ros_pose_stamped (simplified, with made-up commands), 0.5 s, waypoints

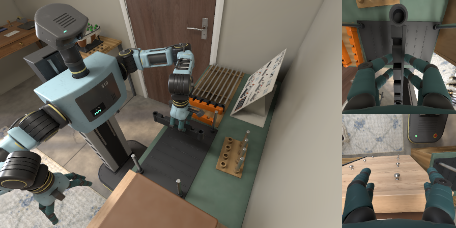R 302 -341 255, 0 0 -100, 0 100 0, 112, tips 19 -66 131, 19 66 131, -19 66 131, -19 -66 131. L 463 101 252, -1 1 -100, 6 -100 -1, 17, tips 19 15 130, 19 -18 131, -19 -18 130, -19 15 130. Base. Camera 707 -274 835, -41 52 -75, 83 55 -7
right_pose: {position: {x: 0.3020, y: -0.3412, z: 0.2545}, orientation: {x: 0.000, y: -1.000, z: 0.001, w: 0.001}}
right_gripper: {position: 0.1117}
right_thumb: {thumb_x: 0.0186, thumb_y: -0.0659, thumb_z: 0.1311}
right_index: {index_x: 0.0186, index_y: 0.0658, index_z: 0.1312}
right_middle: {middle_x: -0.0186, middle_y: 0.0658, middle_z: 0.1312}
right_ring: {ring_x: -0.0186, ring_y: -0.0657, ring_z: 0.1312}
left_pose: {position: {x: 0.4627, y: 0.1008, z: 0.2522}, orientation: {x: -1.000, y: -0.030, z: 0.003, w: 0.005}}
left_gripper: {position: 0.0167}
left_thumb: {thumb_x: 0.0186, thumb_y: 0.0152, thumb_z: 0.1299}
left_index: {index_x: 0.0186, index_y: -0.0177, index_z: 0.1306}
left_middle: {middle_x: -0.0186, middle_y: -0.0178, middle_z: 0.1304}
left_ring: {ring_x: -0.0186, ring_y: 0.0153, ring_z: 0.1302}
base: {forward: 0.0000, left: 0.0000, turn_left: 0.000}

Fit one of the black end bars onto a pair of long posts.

right_pose: {position: {x: 0.3018, y: -0.3416, z: 0.2544}, orientation: {x: 0.000, y: -1.000, z: 0.001, w: 0.000}}
right_thumb: {thumb_x: 0.0186, thumb_y: -0.0658, thumb_z: 0.1312}
right_index: {index_x: 0.0186, index_y: 0.0657, index_z: 0.1312}
right_middle: {middle_x: -0.0186, middle_y: 0.0657, middle_z: 0.1312}
left_pose: {position: {x: 0.4759, y: -0.0516, z: 0.2415}, orientation: {x: -1.000, y: -0.025, z: 0.000, w: -0.002}}
left_gripper: {position: 0.0018}
left_thumb: {thumb_x: 0.0186, thumb_y: -0.0138, thumb_z: 0.1138}
left_index: {index_x: 0.0186, index_y: 0.0272, index_z: 0.0976}
left_middle: {middle_x: -0.0186, middle_y: 0.0257, middle_z: 0.0994}
left_ring: {ring_x: -0.0186, ring_y: -0.0259, ring_z: 0.0997}
base: {forward: 0.0001, left: -0.0001, turn_left: 0.000}
